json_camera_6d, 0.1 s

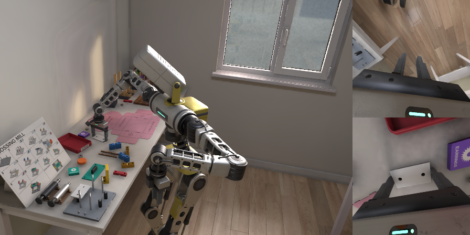R -509 132 2067, -6 89 44, -88 -25 40, 95. L -77 323 1239, -6 89 45, 51 41 -75, 28. Base. Camera 1072, 6 -90 -44
{"right": {"position": [-0.509, 0.132, 2.067], "rotation": [-0.467, 0.370, -0.803, -0.882, -0.254, 0.396], "gripper": 0.095}, "left": {"position": [-0.077, 0.323, 1.239], "rotation": [0.856, -0.184, 0.483, 0.513, 0.411, -0.753], "gripper": 0.028}, "base": [0.000, 0.000, 0.000]}

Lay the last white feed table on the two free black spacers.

{"right": {"position": [-0.508, 0.127, 2.064], "rotation": [-0.467, 0.370, -0.803, -0.882, -0.254, 0.396], "gripper": 0.084}, "left": {"position": [-0.077, 0.323, 1.239], "rotation": [0.856, -0.184, 0.483, 0.513, 0.411, -0.753], "gripper": 0.028}, "base": [0.000, 0.000, 0.000]}
